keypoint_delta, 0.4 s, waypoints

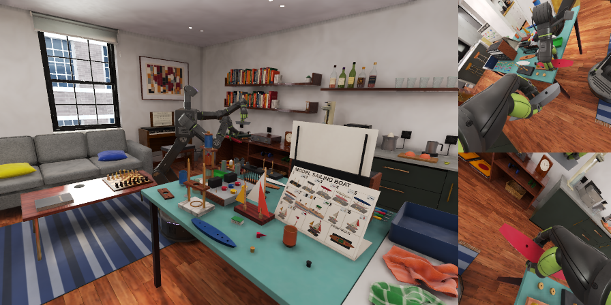R 47 400 2129, -1 100 0, 75 1 67, 26, tips 15 25 124, 23 67 125, 6 66 125, -10 43 56, -22 42 51. L 140 241 2330, -1 100 0, -3 0 100, 15, tips 15 -36 125, 22 -67 126, 3 -65 126, -10 -40 66, -21 -39 60. Base. Camera 1404, 1 24 97, 100 -3 0

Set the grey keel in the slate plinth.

R500500499511500511488499491t501506499i499495499m500497499r500500500l501499500 L500500499501499485500499515t500484495i499506499m501508497r500499500l499500499 B529511406
